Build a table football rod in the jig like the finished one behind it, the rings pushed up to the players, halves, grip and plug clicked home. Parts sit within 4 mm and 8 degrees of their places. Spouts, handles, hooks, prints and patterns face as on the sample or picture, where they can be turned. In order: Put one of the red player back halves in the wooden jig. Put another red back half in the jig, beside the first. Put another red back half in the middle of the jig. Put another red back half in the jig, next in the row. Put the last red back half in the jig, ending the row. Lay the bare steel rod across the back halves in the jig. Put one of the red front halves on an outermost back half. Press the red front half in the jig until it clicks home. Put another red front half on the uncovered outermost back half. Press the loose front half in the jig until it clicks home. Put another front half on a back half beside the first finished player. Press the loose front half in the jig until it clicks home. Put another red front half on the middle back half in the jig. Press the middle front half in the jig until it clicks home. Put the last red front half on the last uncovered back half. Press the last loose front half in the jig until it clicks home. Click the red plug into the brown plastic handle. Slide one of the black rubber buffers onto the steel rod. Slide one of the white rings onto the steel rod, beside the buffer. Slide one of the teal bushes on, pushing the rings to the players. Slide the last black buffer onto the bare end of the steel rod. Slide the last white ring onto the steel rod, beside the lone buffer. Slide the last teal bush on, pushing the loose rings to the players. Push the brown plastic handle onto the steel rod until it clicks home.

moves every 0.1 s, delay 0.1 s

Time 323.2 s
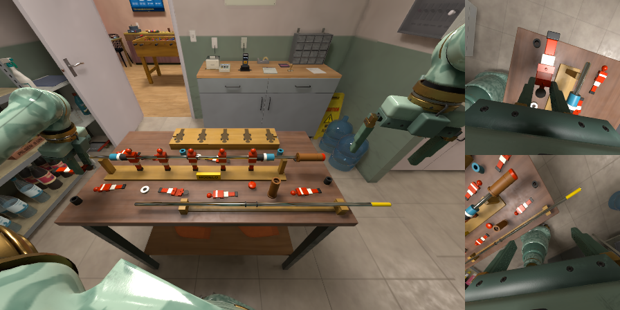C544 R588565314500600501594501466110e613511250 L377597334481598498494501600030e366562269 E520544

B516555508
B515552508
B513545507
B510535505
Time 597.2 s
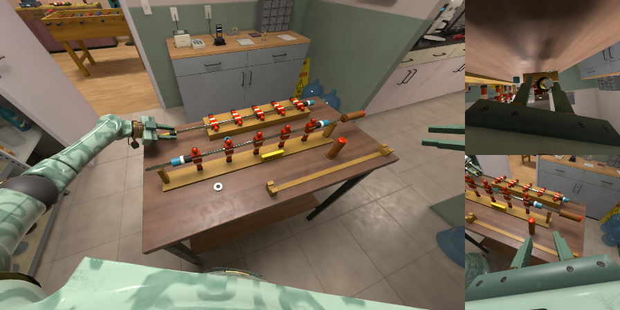C551 R638576329449551569565470570042e633564229 L435617378575551543469470590040e390577283 E507550

L498459494501500508512e478472494
L499452495501500513500
L501452494502500517500
L506457490502500518500
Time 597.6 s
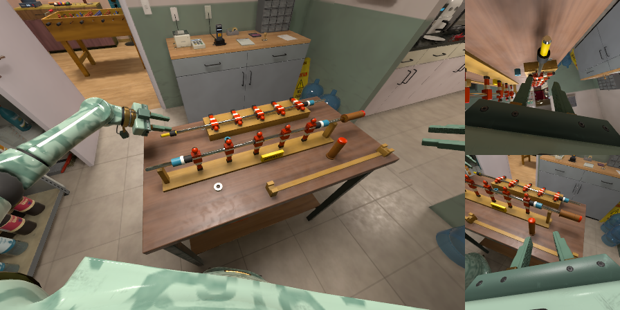C551 R638576329449551569565470570042e633564229 L434601376568558544472466590040e381567281 E507550

L513465484501501519500
L522475476500501519500
L528484470500501519500
L533492465499502518500
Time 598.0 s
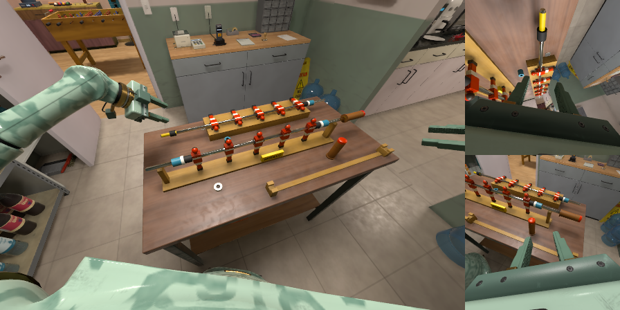C551 R638576329449551569565470570042e633564229 L439586369550574545483457589052e377556282 E507550

L537496462499502518500
L538498460498502518500
L538498460497502518500
L537498460497503518500
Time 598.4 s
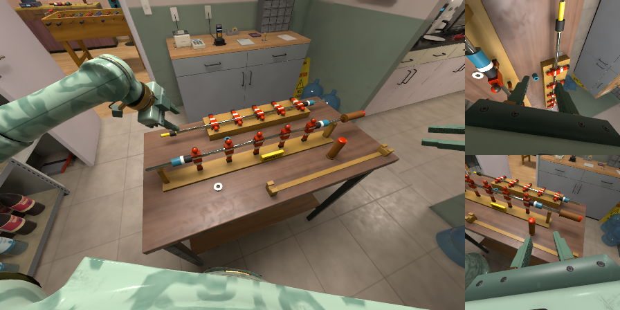C551 R638576329449551569565470570042e633564229 L454583353529585544497455589052e381552288 E507550

L537498460497503518500
L538498460496503518500
L538498460495503518500
L535502461494503518500
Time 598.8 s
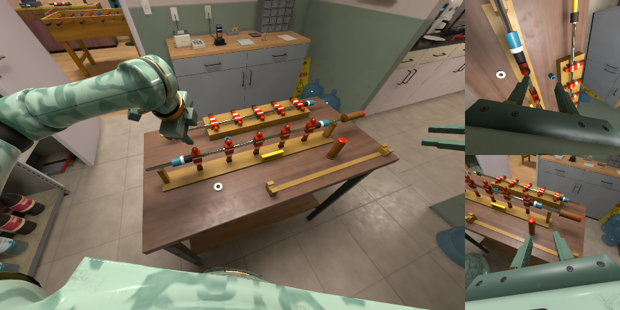C551 R638576329449551569565470570042e633564229 L470582337507591540512459591052e397545302 E507550

L530508464494503518500
L523517471494502518500
L516527478493502518500
L509539486492503518500
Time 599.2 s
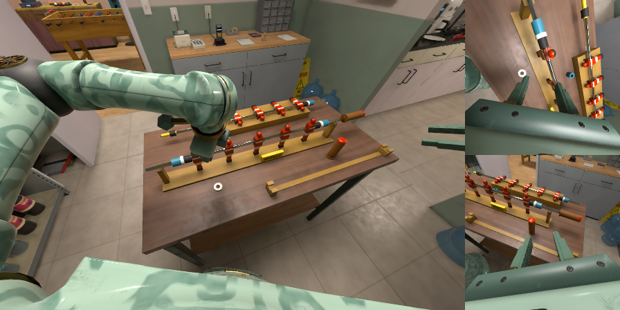C551 R638576329449551569565470570042e632564229 L483586322483593533525471593052e421532313 E507550

L503547492492503517500
L499549495493503515500e530531502
L498546497494502513500e524534500
L498536498495501510500e519528498
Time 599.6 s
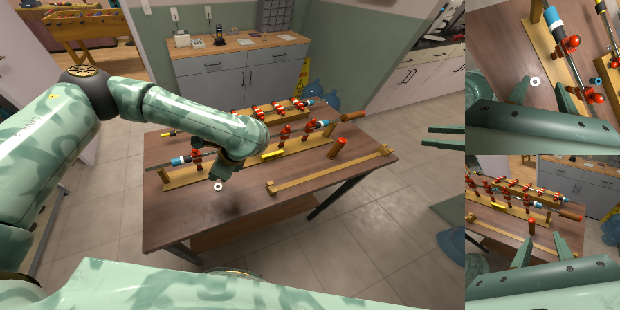C551 R638577329449551569565470570042e632564229 L485605318460589524533490594052e438540315 E507550

L498524498496501507500
L499511499
hold
L500500500500500500500
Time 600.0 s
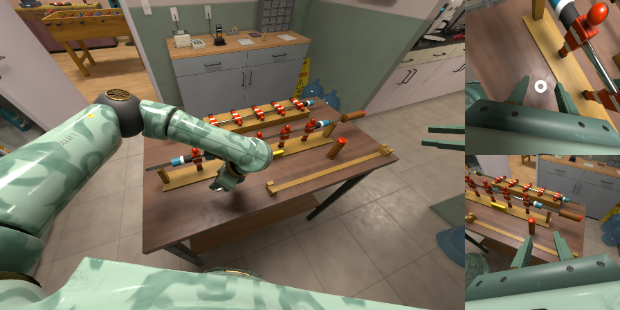C551 R638577329449551569565470570042e632564229 L485616317450585519535499594052e444548314 E507550

hold
hold
hold
L499509500500500499500
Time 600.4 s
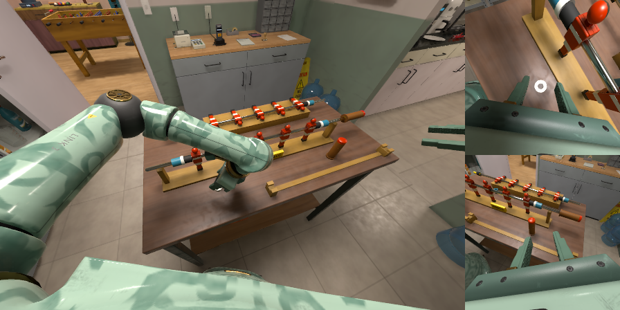C551 R638577329449551569565470570042e632564229 L485617317450585519535499594052e444548314 E507550

L499518501499499499500
L500523502
L500524501
L500519499500500499500
